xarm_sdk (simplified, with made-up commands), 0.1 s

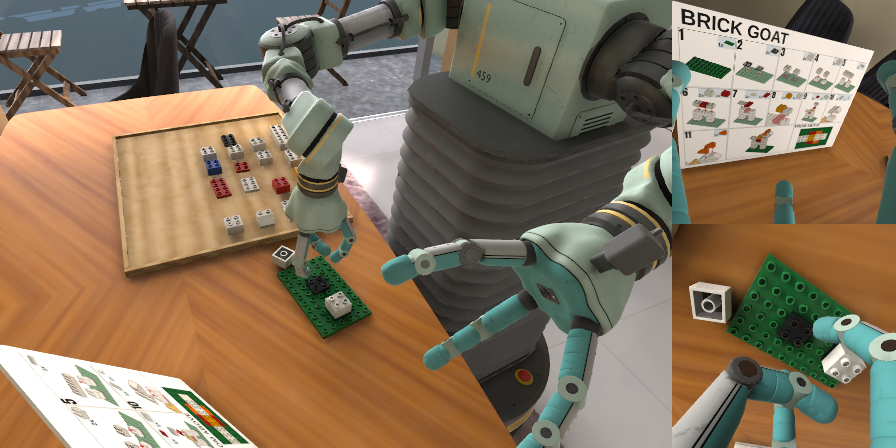R 476 35 806, 0 -4 -100, -16 99 -4, 48, tips 0 28 102, 29 17 147, -29 17 147. L 539 398 1049, 92 -2 -39, 30 -57 76, 142, tips 0 82 147, 71 -41 147, -71 -41 147. Base. Camera 718 524 1345, -38 -66 -65, -88 47 4
right.set_servo_cartesian([475.7, 35.3, 806.0, -177.9, -0.3, -171.1])
right.set_gripper_position(285)
right.move_thumb(0.0, 28.3, 102.3)
right.move_index(29.4, 17.0, 146.5)
right.move_middle(-28.7, 16.8, 146.8)
left.set_servo_cartesian([538.7, 398.4, 1049.1, 116.9, -31.4, 73.8])
left.set_gripper_position(850)
left.move_thumb(0.0, 82.0, 146.6)
left.move_index(71.1, -41.0, 146.5)
left.move_middle(-71.1, -41.0, 146.5)
base.move(0.0, 0.0, 0.0)

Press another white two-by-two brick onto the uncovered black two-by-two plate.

right.set_servo_cartesian([485.0, 13.6, 807.6, -166.2, -0.2, -165.6])
right.set_gripper_position(287)
right.move_thumb(0.0, 28.3, 101.8)
right.move_index(29.1, 17.0, 146.7)
right.move_middle(-28.2, 16.6, 146.9)
left.set_servo_cartesian([538.6, 398.6, 1049.0, 116.9, -31.4, 73.8])
base.move(0.0, 0.2, 0.0)
